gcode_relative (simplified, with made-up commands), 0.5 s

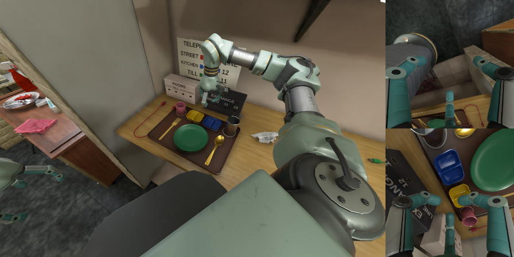R 498 -378 929, 2 -2 -100, 43 90 -1, 36, tips 0 -27 133, 22 13 133, -22 13 133. L 417 288 932, 0 0 -100, 77 63 -1, 101, tips 0 59 147, 51 -30 147, -51 -29 147. Base. Head -31 49. Camera 92 -41 1326, 56 -34 -75, -52 -85 0

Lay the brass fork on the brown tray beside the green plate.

T1 G91 G1 X-98.6 Y-72.6 Z-1.4 A-0.6 B-0.8 C-2.0 S20.4
T1 M100 (thumb) 0.0 5.3 -4.5
T1 M100 (index) -8.5 -5.6 -4.6
T1 M100 (middle) 8.8 -5.6 -4.6
T2 G91 G1 X0.0 Y0.0 Z0.0 A0.0 B0.0 C0.0 S101.5
